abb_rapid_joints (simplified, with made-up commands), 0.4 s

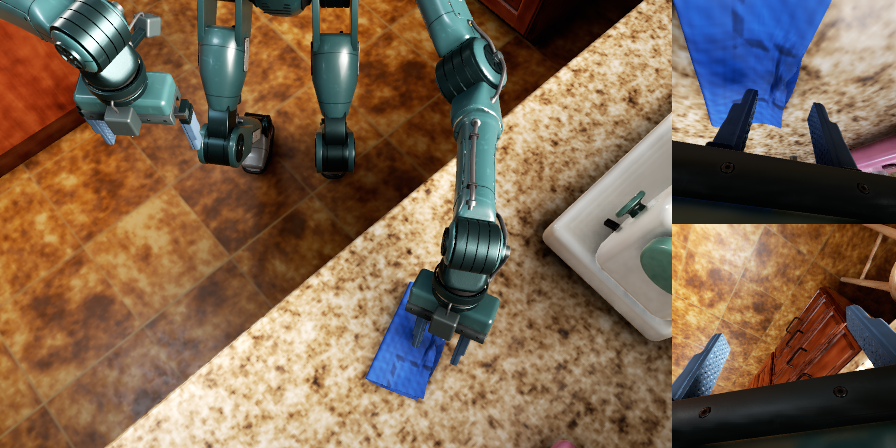R joints 112 26 -93 87 -70 98 -118, 472 -91 977, 0 0 -100, 0 100 0, 110. L joints 74 27 -44 44 51 -78 -17, 709 329 837, 43 -4 -90, 37 92 13, 48. Torso joints 255. Camera 850 187 1651, -37 -2 -93, -7 100 1
T_ROB_R: MoveAbsJ [112.0,25.6,-92.5,87.1,-70.5,97.9,-117.6], v10, fine, tool0;
T_ROB_R: g_MoveTo 110.0;
T_ROB_L: MoveAbsJ [73.8,26.8,-44.1,44.2,51.1,-78.4,-17.3], v10, fine, tool0;
T_ROB_L: g_MoveTo 48.3;
Set_torso [254.7];

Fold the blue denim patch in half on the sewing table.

T_ROB_L: MoveAbsJ [78.0,28.9,-43.6,51.0,50.2,-86.5,-14.6], v200, fine, tool0;
T_ROB_L: g_MoveTo 68.0;
